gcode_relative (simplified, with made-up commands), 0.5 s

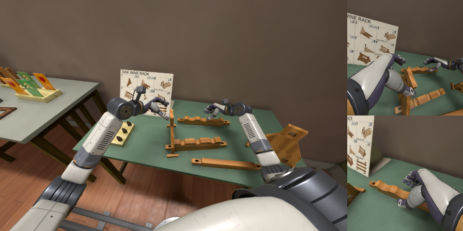R 559 -455 883, 27 55 -79, 92 -38 5, 53, tips 15 13 124, 21 81 125, 4 81 125, -13 81 122, -27 83 109. L 541 -164 1037, -26 -74 -62, -94 33 1, 90, tips 15 6 125, 24 -99 125, 6 -100 125, -10 -40 66, -22 -39 60. Base. Head -23 44. Camera 126 -32 1421, 66 -28 -69, -38 -92 0

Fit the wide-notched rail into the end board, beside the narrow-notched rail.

T1 G91 G1 X4.5 Y-8.4 Z-17.4 A2.9 B1.6 C-1.8 S53.1
T2 G91 G1 X0.0 Y0.0 Z0.0 A0.0 B0.0 C0.0 S90.6
